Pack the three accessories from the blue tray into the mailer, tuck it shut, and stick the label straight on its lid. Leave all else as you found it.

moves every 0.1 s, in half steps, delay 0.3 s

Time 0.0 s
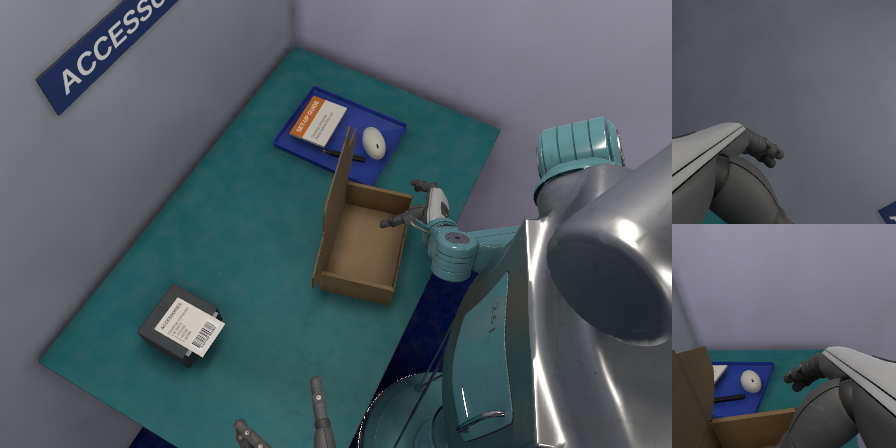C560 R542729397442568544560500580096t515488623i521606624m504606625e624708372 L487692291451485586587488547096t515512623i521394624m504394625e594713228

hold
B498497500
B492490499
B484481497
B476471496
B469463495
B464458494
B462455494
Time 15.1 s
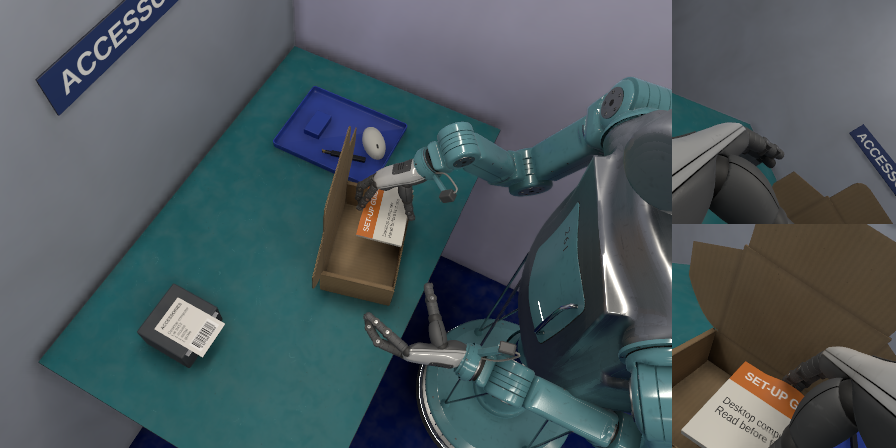C560 R535740398495598481403500526095t515492624i521602626m504602626e614738424 L536717338455485588589488543096t515512623i521394624m504394625e645735281

hold
hold
R488518502
R474538503
R478560501
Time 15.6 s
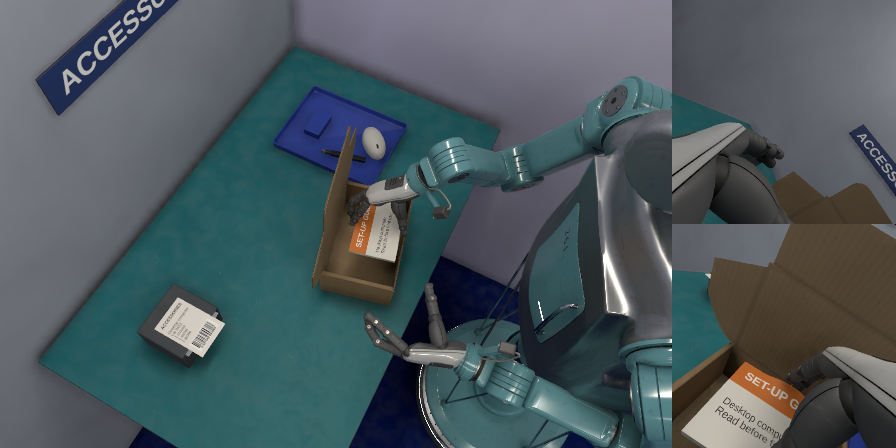C560 R532741391495598480403500524095t515492624i521602626m504602626e609736425 L536717338455485588589488543096t515512623i521394624m504394625e645735281

R488576500
R497580499
R500574500
R500558500
R500542500
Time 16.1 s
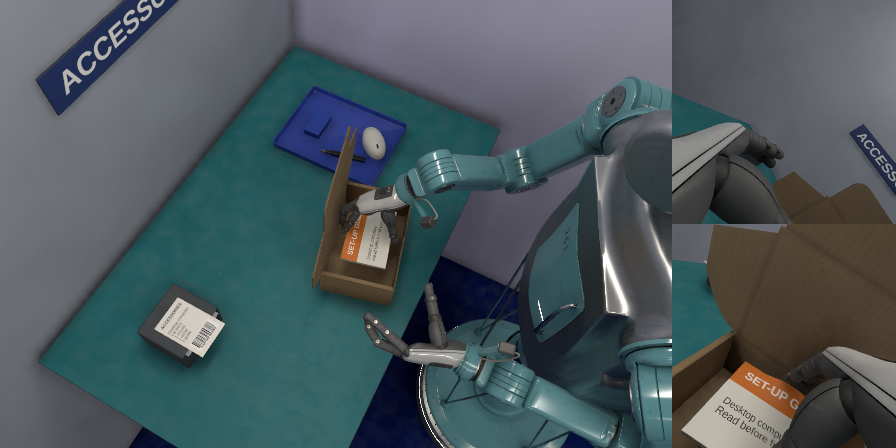C560 R527752391495598480403500524095t515492624i521602626m504602626e613737424 L536717338455485588589488543096t515512623i521394624m504394625e645735281

R500530500
R501524502t501501500
R500514500
R500504500
Rt500503501m500499500
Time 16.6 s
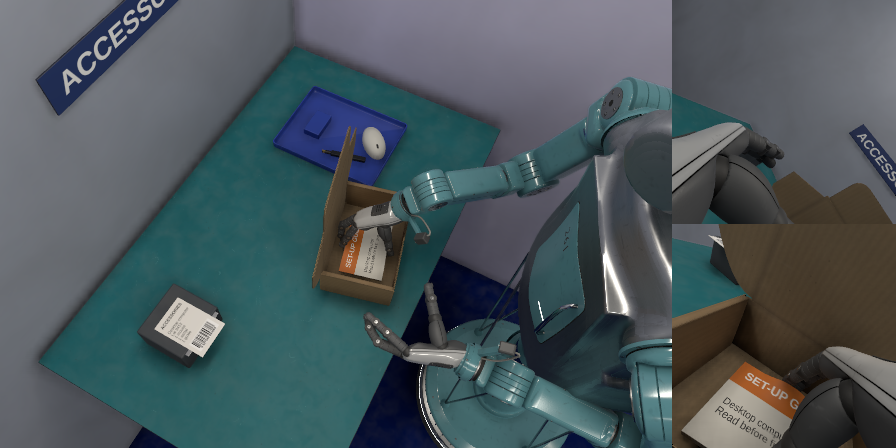C560 R527767391495598480403500524095t515492624i521602626m504602626e619739424 L536717338455485588589488543096t515512623i521394624m504394625e645735281

hold
Rt500502501
Rt500501500
Rt500499500i500501500m500501500
Rt500499499m500502500
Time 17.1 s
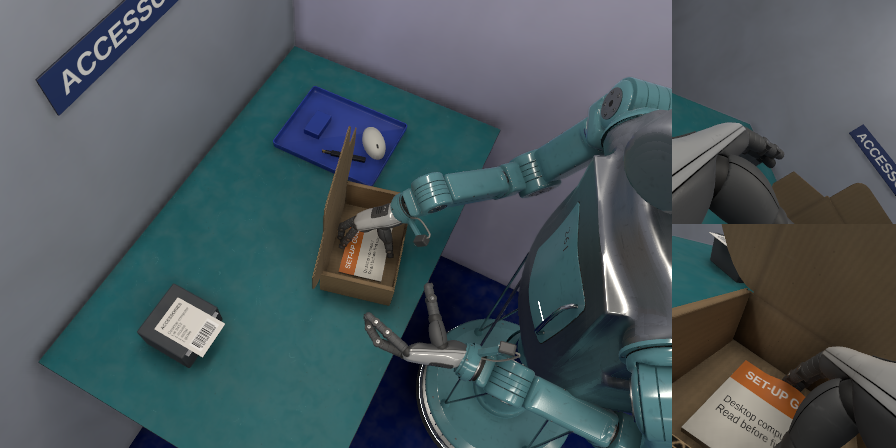C560 R527768391494598480403499524095t515491624i521602626m504602625e619739424 L536717338455485588589488543096t515512623i521394624m504394625e645735281

Rt500498499i500502499m500503500
Rt500498499i500503498m500504500
Rt500498500
Ri500503499m500503500
Rm500503500
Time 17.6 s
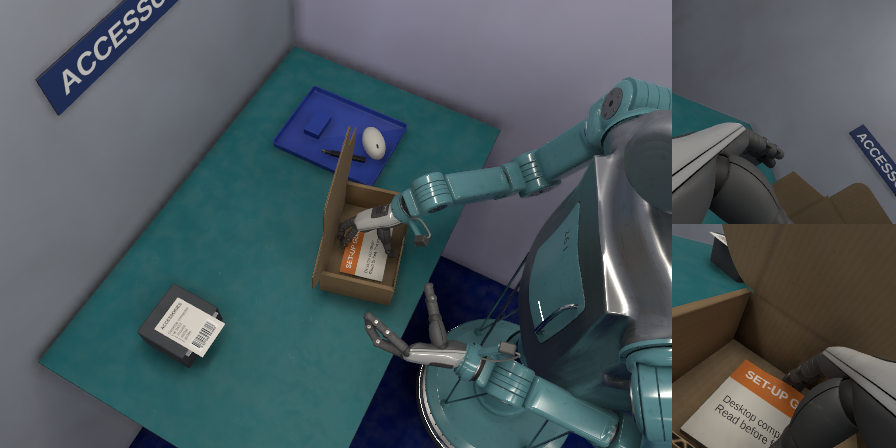C560 R527768391494598480403499524096t515489623i521601626m504603625e619739424 L536717338455485588589488543096t515512623i521394624m504394625e645735281

hold
Rm499502500
R500500500
hold
hold
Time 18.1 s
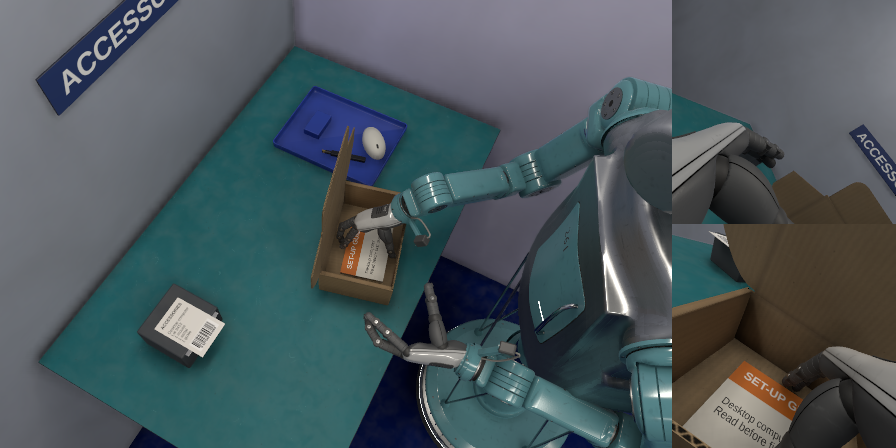C560 R527768391494598480403499524096t515487623i521601626m505606625e619739424 L536717338455485588589488543096t515512623i521394624m504394625e645735281

R500496500
R500480500m500499500
R497458499t500499500
R499432498t501500500i500504499
R502414499t500501500m500499500
R507410501
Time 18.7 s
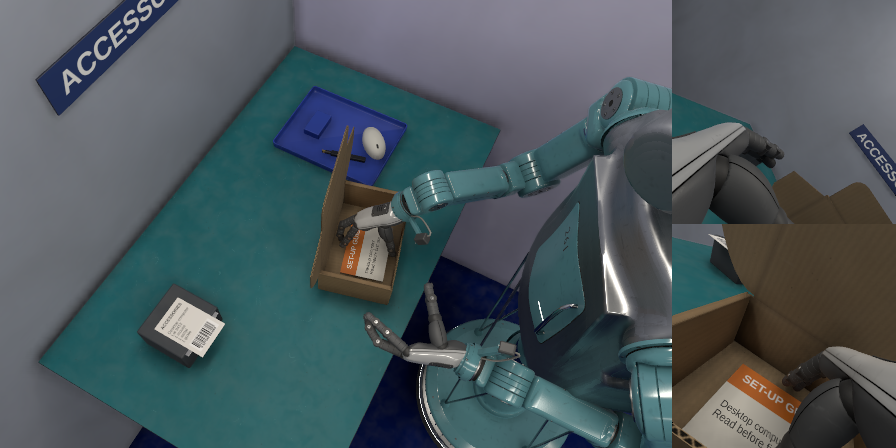C560 R527765391495598480403500524096t515487623i521601626m504607625e619739424 L536717338455485588589488543096t515512623i521394624m504394625e645735281

R514418497e464488505
R516438496i500501500
R514462497
R508482498
hold
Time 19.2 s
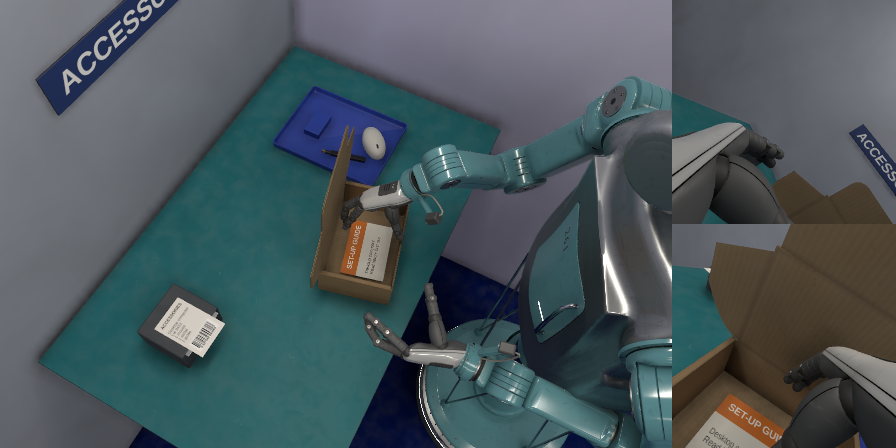C560 R529746391494598480403499524096t515488623i521605624m504606625e611737424 L536717338455485588589488543096t515512623i521394624m504394625e645735281

hold
hold
hold
R503500521499494498500t500506502i500497501m500497500
R507502549499486498500t500511502i500492501m500491500
R514502577496476498500t500514501i500489500m500488500
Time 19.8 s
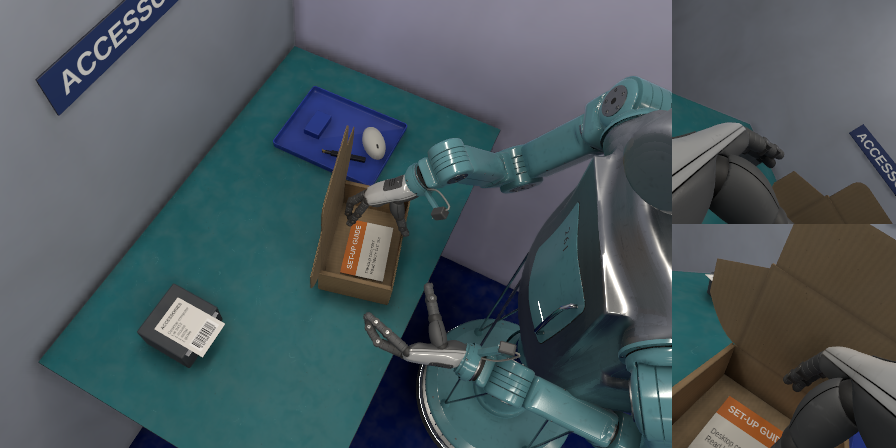C560 R531741391495598480403500524096t515488623i521604625m504606625e609736424 L536717338455485588589488543096t515512623i521394624m504394625e645735281

R518502596495470496500m500488500
R517502607495468496500i500496498m500488500
R518502609495468496500i500494499m500488500
R518500609493466495500t500502498i500488500m500488500
R517502607493466495500t500508499i500488500m500488500
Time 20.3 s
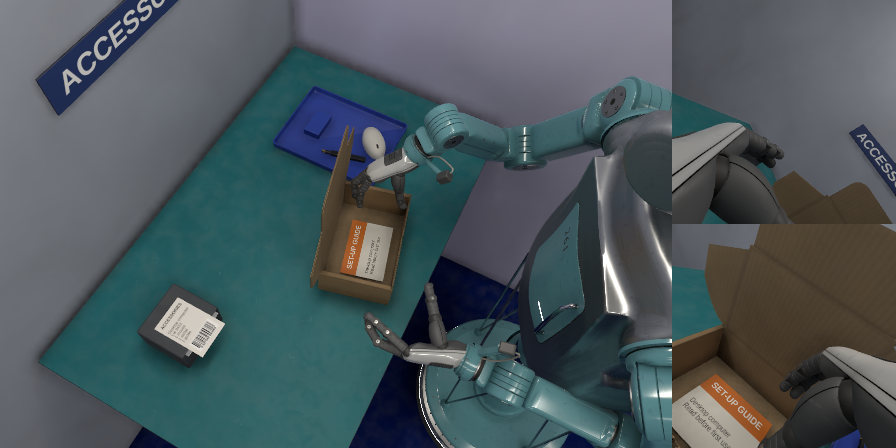C560 R534741408501597477400503506073t515503627i521592626m504592625e614733437 L536717338455485588589488543096t515512623i521394624m504394625e645735281

R517502607494466497500t500512500i500488500m500488500
R515500607494466497500t500512500i500488500m500495500e499462542
R512500606495466496500t500511500i500495500m500495500e483462535
R506502600496466498500t500510500i500495500m500497500
R497506584500464500500t500500499i500498500
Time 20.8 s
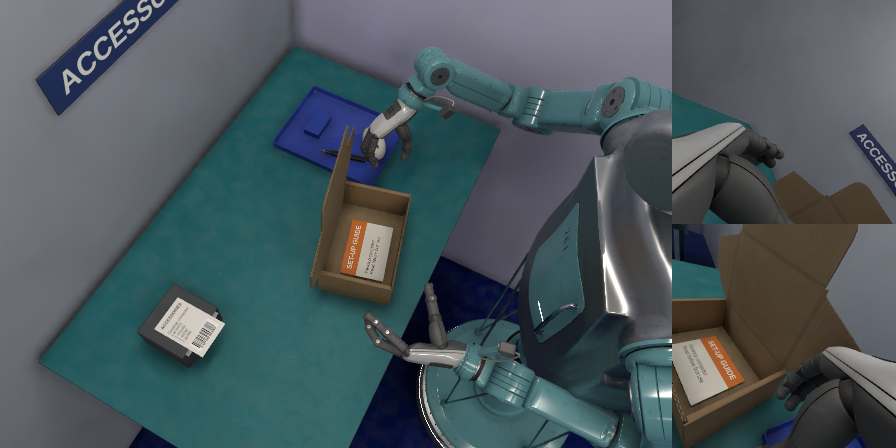C560 R539741434511596474403505478050t515511624i521578625m504575625e622723455 L536717338455485588589488543096t515512623i521394624m504394625e645735281

R485510563503464505500t500499500
R475512542505464509500t500499500
R469514527507464512500t500503500i500499500
R463514516511466515500t500502500
R459516509512468516500m500499500
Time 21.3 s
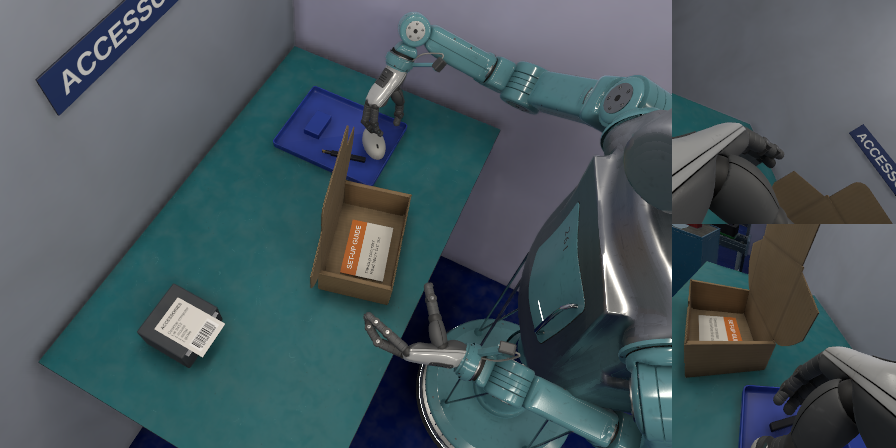C560 R539743459520595477416504445035t515520624i521570625m504570625e613713462 L536717338455485588589488543096t515512623i521394624m504394625e645735281

R458516499510468517500t500502500i500499500
R457516492510468517500t500500501i501500500
R458516487510468517500t500502500i500499500
R461518483510468517500i500501500m500501500
R467520478508468518500
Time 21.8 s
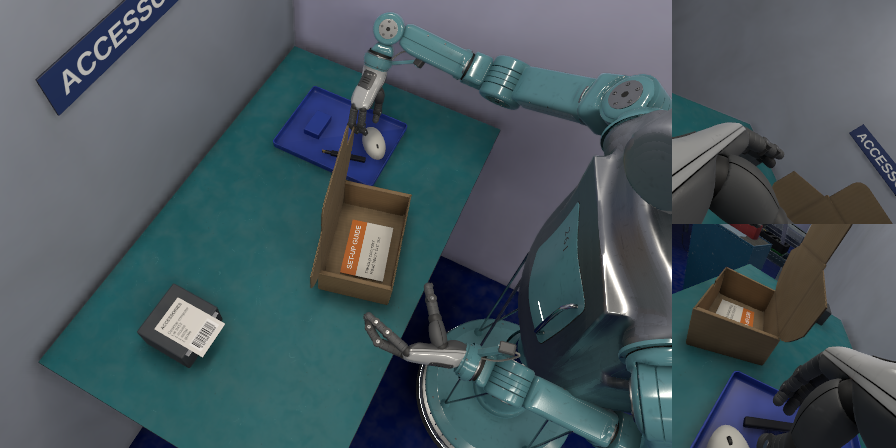C560 R528747462511599490437499422031t515523624i521568625m504569625e600707460 L536717338455485588589488543096t515512623i521394624m504394625e645735281

R471524477510468517500
R479528484510470517500
R488532491508472518500
R495526499506478515500
R498520501505486509500
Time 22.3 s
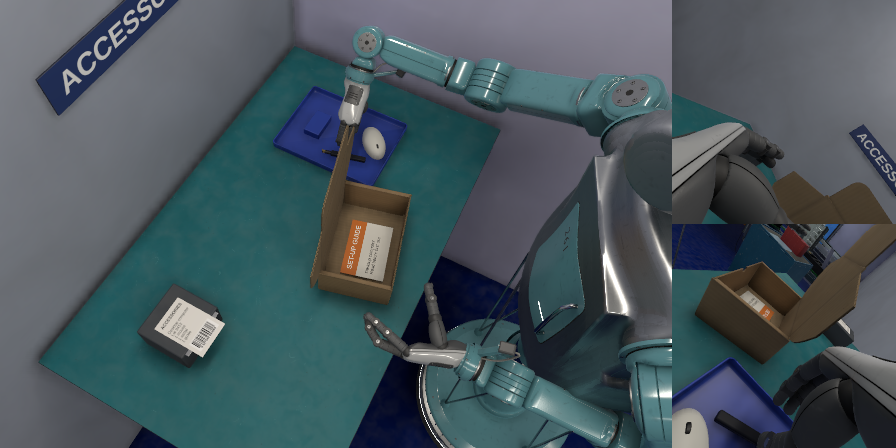C560 R519752458498600499460498408030t515524624i521569625m504570625e590704455 L536717338455485588589488543096t515512623i521394624m504394625e645735281

R500510500502492503500
hold
hold
hold
R500518500
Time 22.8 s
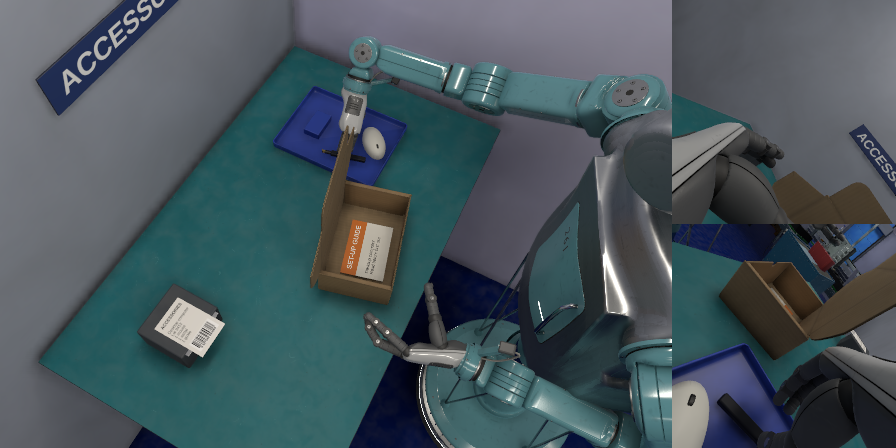C560 R517758457488599502478500403030t515524624i521569625m504570625e589705453 L536717338455485588589488543096t515512623i521394624m504394625e645735281

R498536501
R497542499
R499538498
R500532500
R501526502
R500514500
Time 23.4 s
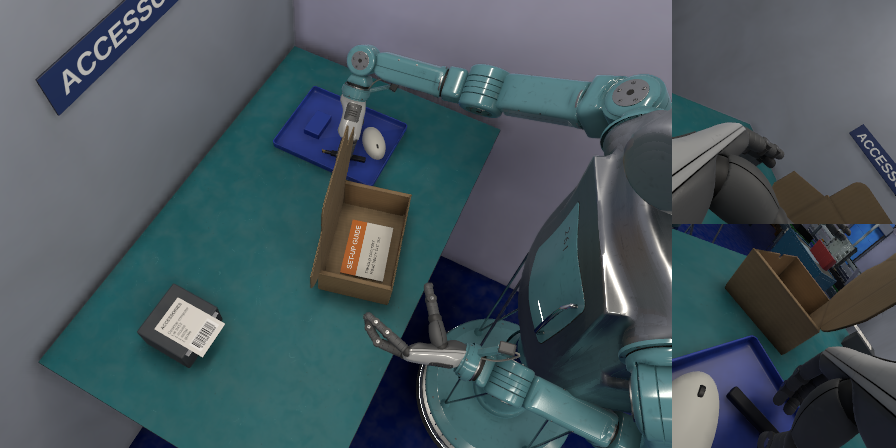C560 R517764457488599502478499403030t515524624i521569625m504570625e587705451 L536717338455485588589488543096t515512623i521394624m504394625e645735281

R500506500
hold
hold
Rt500502500i500498500m500497500
Rt500504500i500496500m500495500
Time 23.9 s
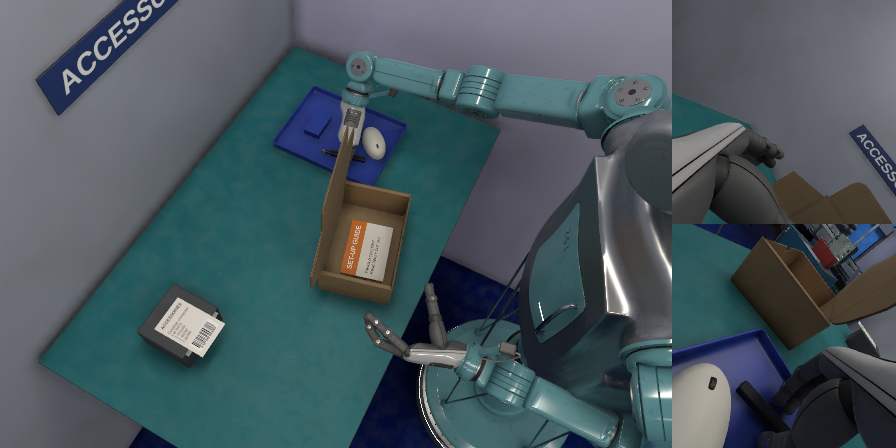C560 R517768457487599502478499403030t515524624i521569625m504570625e584704449 L536717338455485588589488543096t515512623i521394624m504394625e645735281

Rm500495500
Rt500504500i500496500m500495500
Rt500503500i500495500m500495500
Rt500503500i500495500m500495500
Rt499503500i500494500m500495500
Rt499503500i500494500m500495500
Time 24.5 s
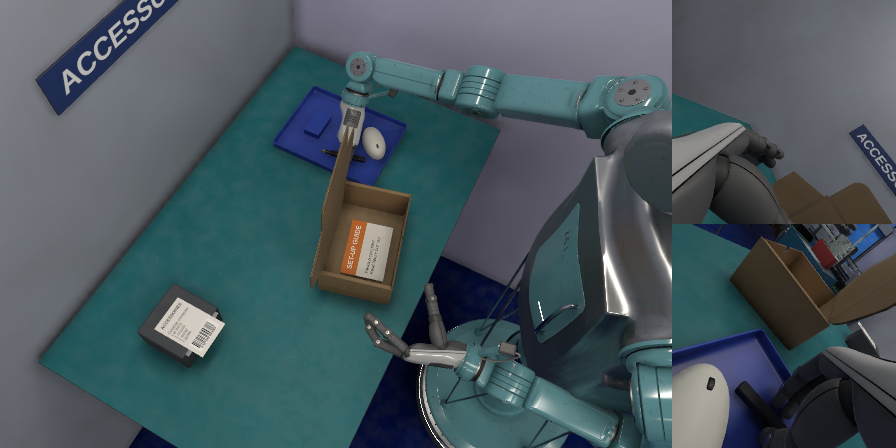C560 R517768457487599502478499403022t516528624i521567625m504564625e584704449 L536717338455485588589488543096t515512623i521394624m504394625e645735281

Rt500504500i500493500m500495500
Rt500499500i500493499m500499499
Ri500492499m500500499
Rt500502499i500497499m500498499
Rt501508498i500497498m500497499
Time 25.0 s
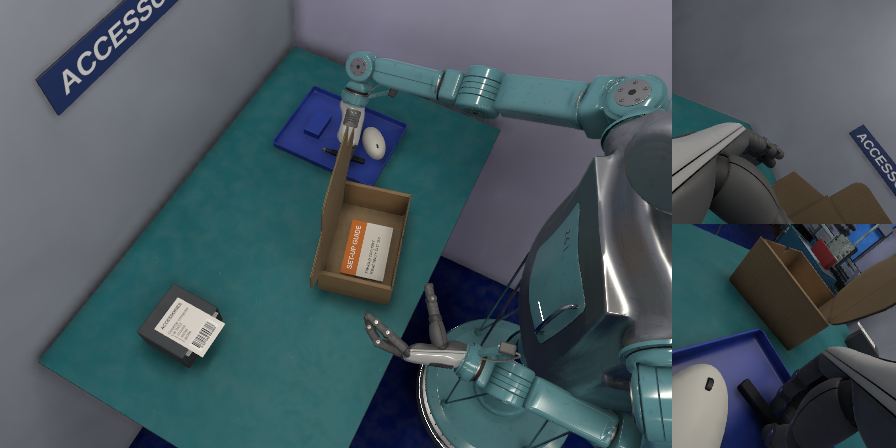C560 R516768457487599502478499403011t515532624i521560626m504557626e584704449 L536717338455485588589488543096t515512623i521394624m504394625e645735281

Rt501512497i500495498m500496499
Rt501512497i499493498m500496499
hold
hold
hold
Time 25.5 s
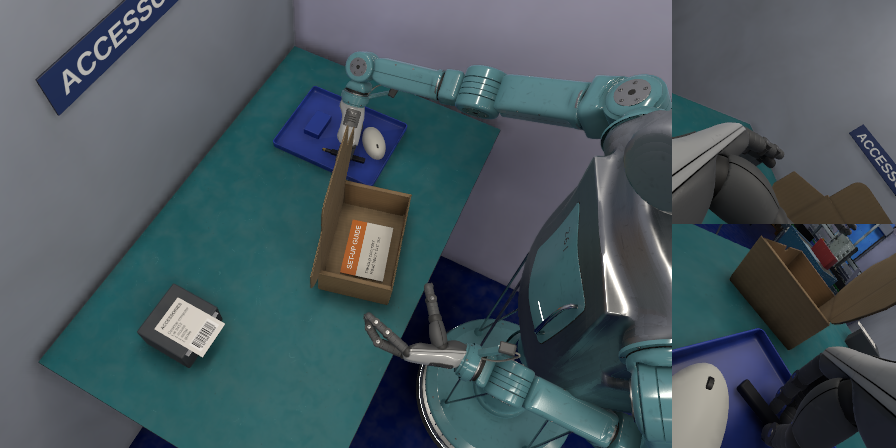C560 R516768457487599502478499403009t516532624i521558625m504556625e584704449 L536717338455485588589488543096t515512623i521394624m504394625e645735281

R501504502
R501486502
R504462502
R508432507
R518416511498500501500
R546424513497500502500
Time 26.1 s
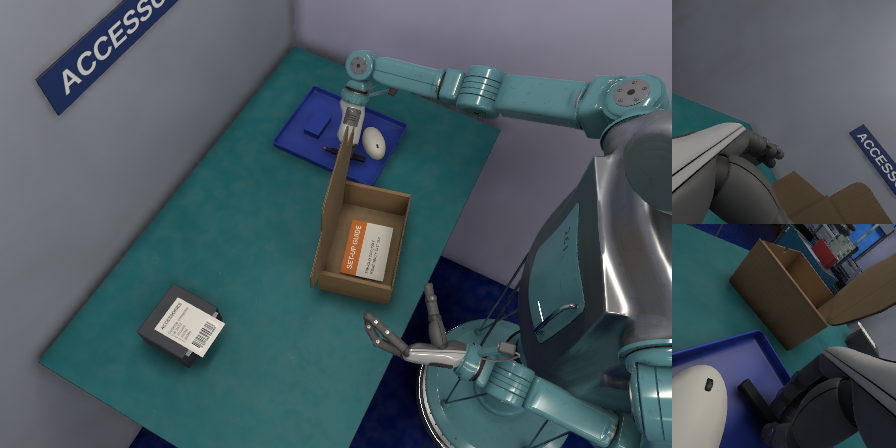C560 R517766457488599502478500403009t515533624i521558626m504556626e585704450 L536717338455485588589488543096t515512623i521394624m504394625e645735281

R575442510494500501500m501495497
R590452497
R591456478496500500500
R576462452
R556470429
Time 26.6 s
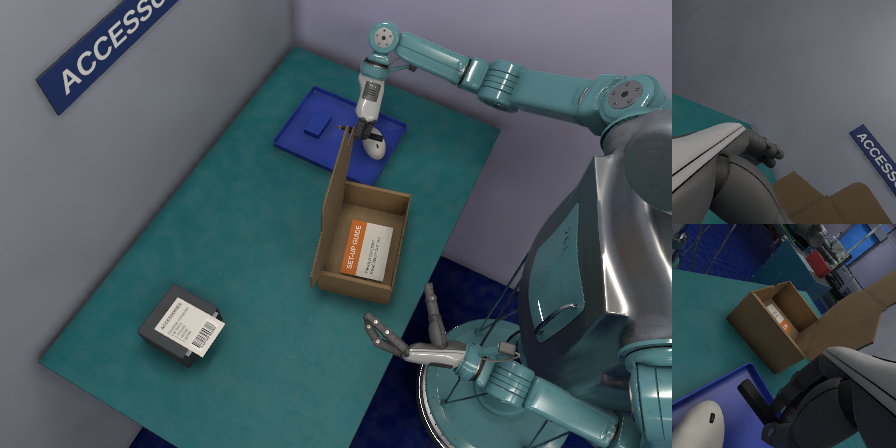C560 R526749460487599501477498403009t515533624i521558626m504556625e599708458 L536717338455485588589488543096t515512623i521394624m504394625e645735281

R526482409
R498492400499502498500
R480500396
R473502396502500499500
R473504396
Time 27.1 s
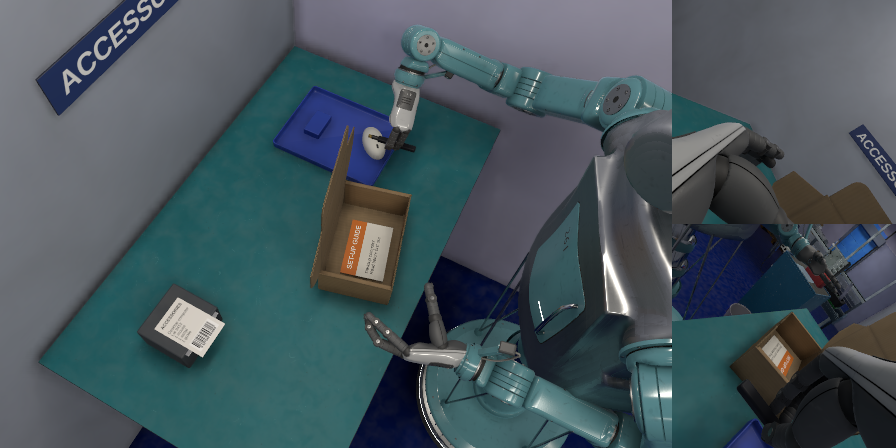C560 R543740443486599500477497403009t516532624i521557626m504556625e617716461 L536717338455485588589488543096t515512623i521394624m504394625e645735281

R474508397502500499500
R475514404502500499500
R476518413
R481514435500500500500
R488508459
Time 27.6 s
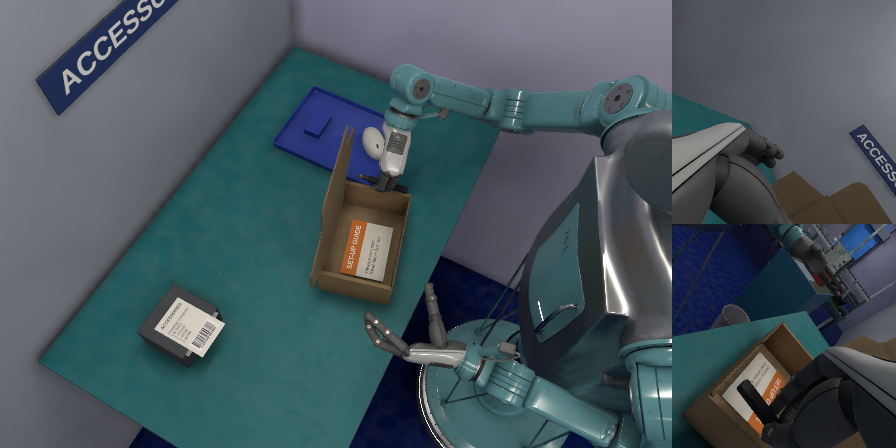C560 R536741415488599502476499403009t516532624i521557626m504556625e608721452 L536717338455485588589488543096t515512623i521394624m504394625e645735281

R496504481
R500502496500500500500
R500500500
hold
R498502501
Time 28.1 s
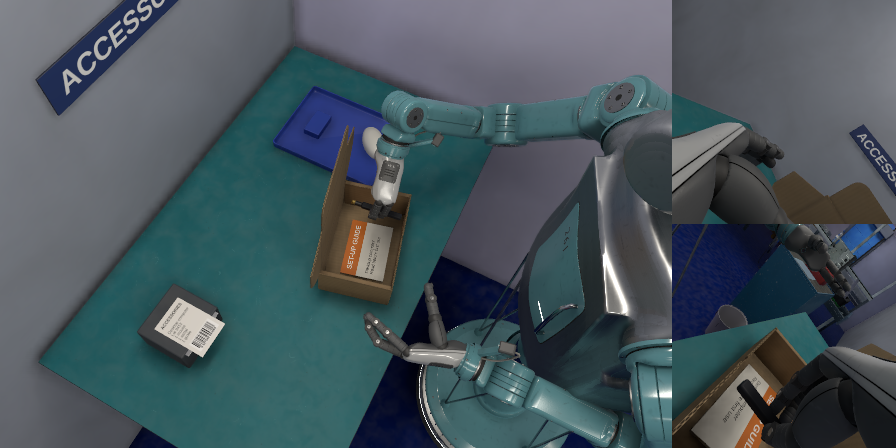C560 R532744403488599503476500403009t516532624i521557626m504556625e602724445 L536717338455485588589488543096t515512623i521394624m504394625e645735281

R490514503
R483530507
R483552507
R490568503t500510497
R496566500
R498556501
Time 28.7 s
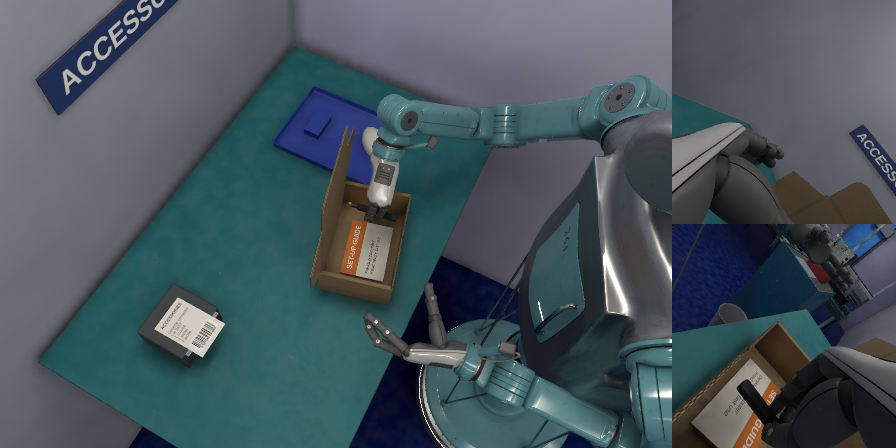C560 R531747403488599503476500403009t516532624i521557626m504556625e602724444 L536717338455485588589488543096t515512623i521394624m504394625e645735281

R501544502
R502532499
R500524500
R500520500
R500512500
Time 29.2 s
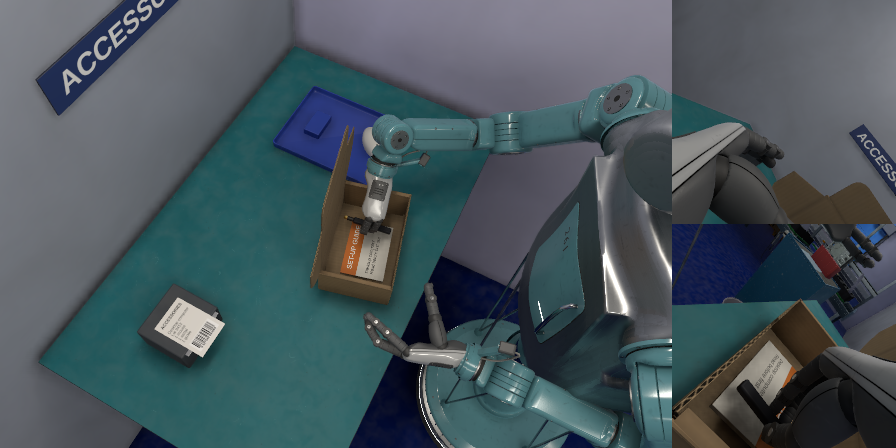C560 R529763404488599503476500403009t515532624i521557626m504556625e605727442 L536717338455485588589488543096t515512623i521394624m504394625e645735281

hold
hold
Rt500505499i500497499m500498499
Rt500501500i500500501m500499500
Rt500499500i500501500m500501500
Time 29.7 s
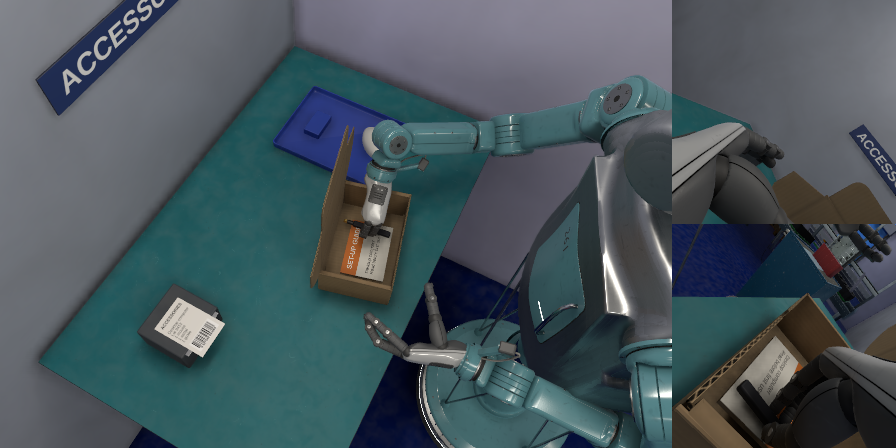C560 R529766404488599503476500403009t515532624i521557626m504556625e606728441 L536717338455485588589488543096t515512623i521394624m504394625e645735281

Rt500499500i500502500m500502500
Rt500498500i500503500m500503500
Rt500498500i500504500m500503500
Rt500492499i500513499m500510500
Rt500488500i500520499m500515500
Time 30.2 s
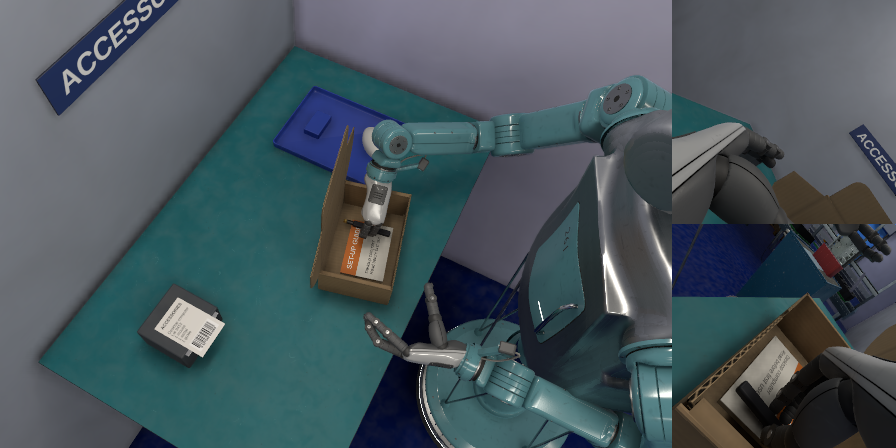C560 R529766404488599503476500403013t515530625i521558626m504557625e606728441 L536717338455485588589488543096t515512623i521394624m504394625e645735281

Rt500484500i500526498m500516500
Rt500483500i500520499m500518500
Rt500482500i500514500m500519500
Rt500489500i500506501
Rt500495500
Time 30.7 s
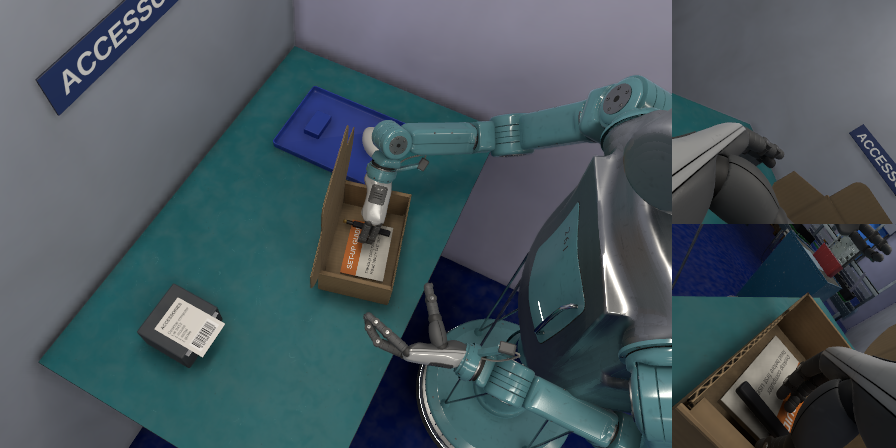C560 R529767404488599503476500403048t515515625i521582624m504575625e606728441 L536717338455485588589488543096t515512623i521394624m504394625e645735281

hold
hold
R500498500
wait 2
R500488500
R500468500
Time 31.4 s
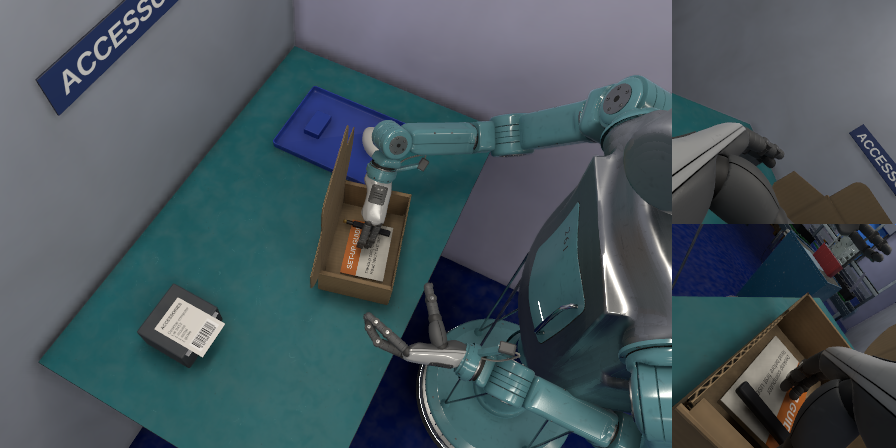C560 R529767404488599503476500403074t515502624i521591625m504591625e606728441 L536717338455485588589488543096t515512623i521394624m504394625e645735281

R500442500
R504420500
R512414505501504502500e492486514
R523424517502512503500e510492517
R525448532502522503500
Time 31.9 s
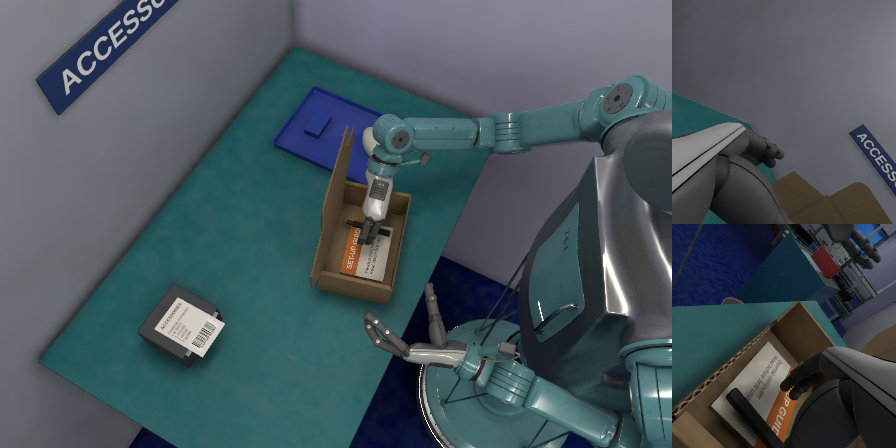C560 R529762404488599503476500403074t515502625i521591625m504591625e605727442 L536717338455485588589488543096t515512623i521394624m504394625e645735281

R521476545501530506500
R515492554502534508500
R513496555502534508500
R511498556502534508500
R511498556503534510500
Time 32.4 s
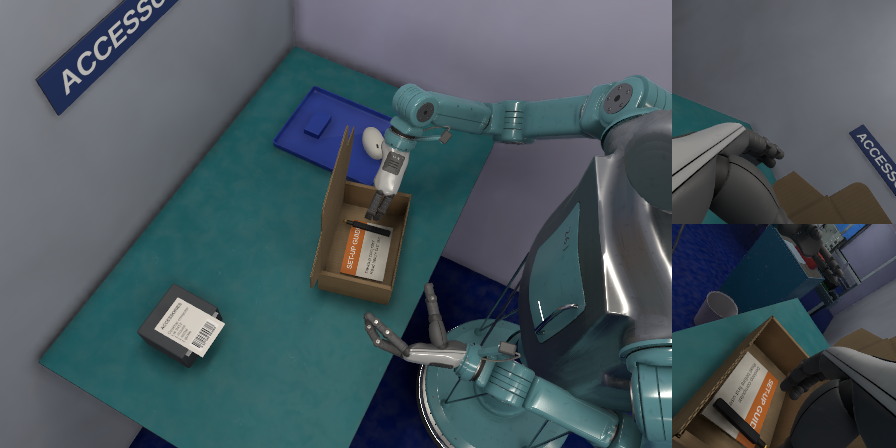C560 R534743410485599506462500407074t515502625i521591625m504591625e609725448 L536717338455485588589488543096t515512623i521394624m504394625e645735281

R513498555505534509500
R511498556504534507500
R510500559504534507500e541508500
R508504562505534509500
R504508567507536508500
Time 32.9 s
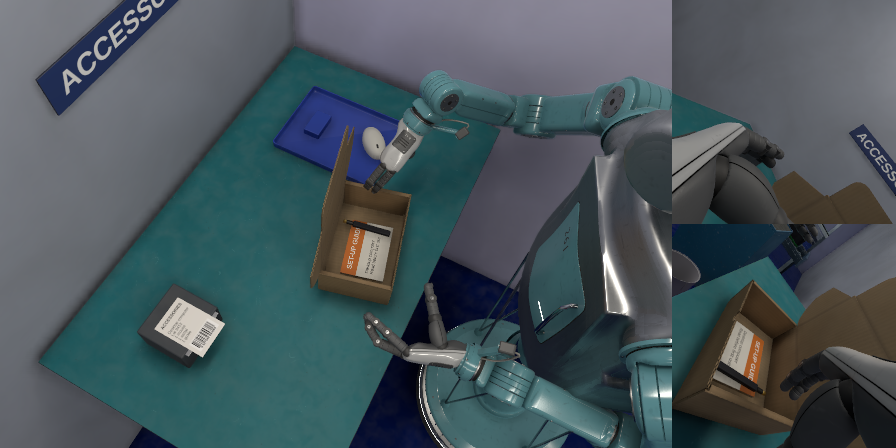C560 R537742425480597514435498424074t515502625i521591625m504591625e623725453 L536717338455485588589488543096t515512623i521394624m504394625e645735281

R501512575507536505500
R495518584509534504500
R487524590511530503500
R483534588512528500500
R481542580513528499500
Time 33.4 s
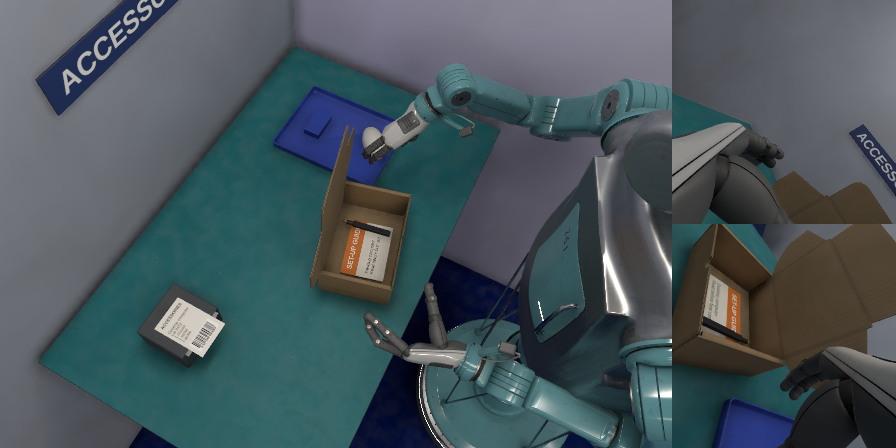C560 R539744443480595525414496448074t515502625i521591625m504591625e632727452 L536717338455485588589488543096t515512623i521394624m504394625e645735281

R484546557513524499500
R493542527509516500500
R497530506504510500500
R500514500
hold
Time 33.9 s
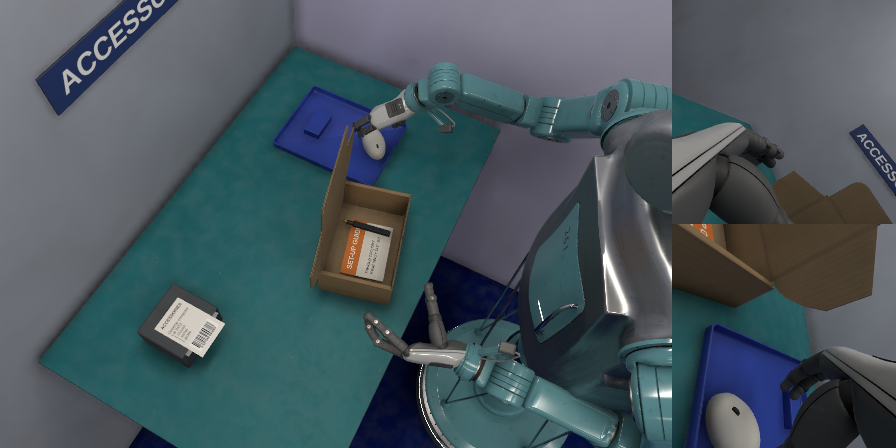C560 R535753465488591539404499472074t515502625i521591625m504591625e632727452 L536717338455485588589488543096t515512623i521394624m504394625e645735281

hold
R500518500500498500500e503508489
R500536500
R500542500
R499538498
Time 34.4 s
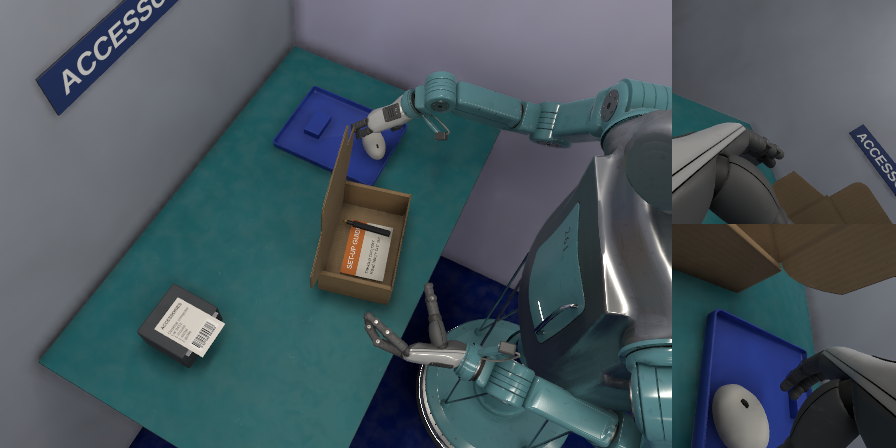C560 R535757466490591541403500476074t515502625i521591625m504591625e632729450 L536717338455485588589488543096t515512623i521394624m504394625e645735281

R499532498
R500526500
hold
R502504499
hold
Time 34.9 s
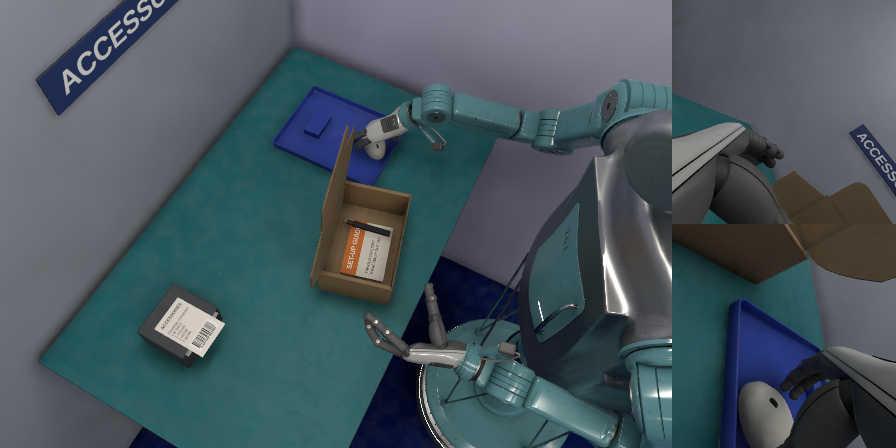C560 R535767466490591541403500476074t515502625i521591625m504591625e633731446 L536717338455485588589488543096t515512623i521394624m504394625e645735281

hold
Rt500502500i500496500m500497500
Rt500504500i500494500m500495500
Rt500504500i500494500m500495500
Rt500504500i500494500m500495500
Rt500504500i500494500m500495500
Rt500504500i501495500m500495500
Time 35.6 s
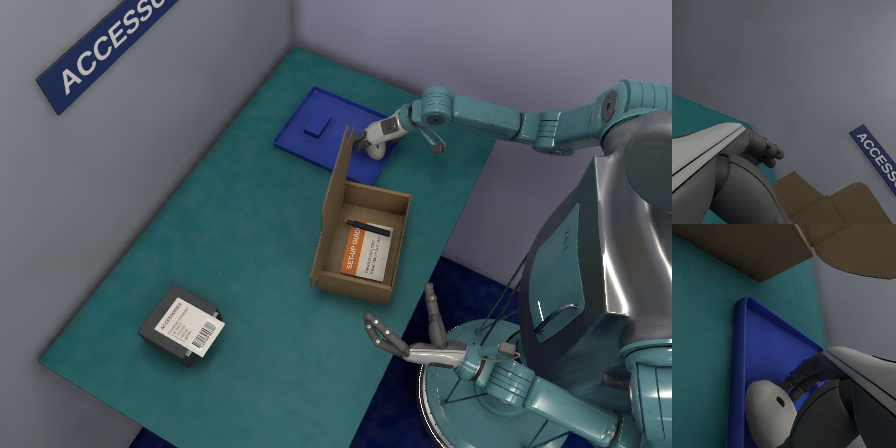C560 R535768466490591541403500476070t515503624i521588625m504589625e633731446 L536717338455485588589488543096t515512623i521394624m504394625e645735281

Rt500504500i501495500m500495500
Rt500504500i500495500m500495500
Rt500504500i500495500m500495500
Rt500504500i500495500m500495500
Rt500499500i500501500m500495500
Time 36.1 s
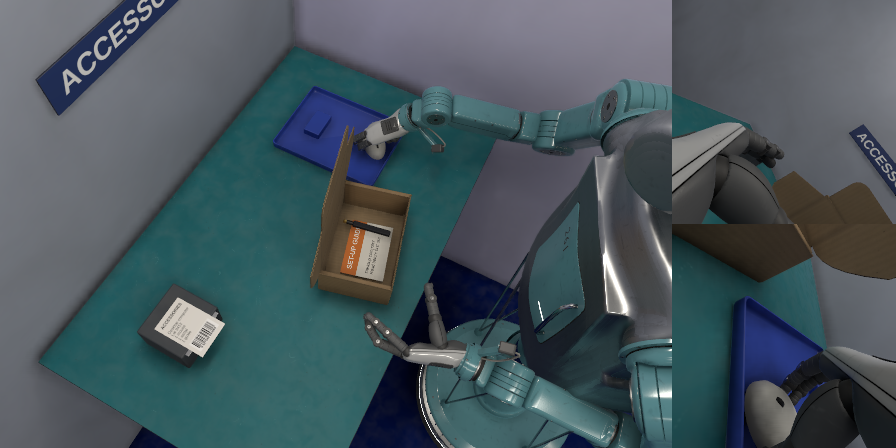C560 R535768466490591541403500476056t515509625i521580625m504581625e633731446 L536717338455485588589488543096t515512623i521394624m504394625e645735281

Rt500502500i500499500m499500500
Rt500507500i500497500
Rt501512499i500494499m500499499
Rm501497499
Rt500511499i500492499m501495499
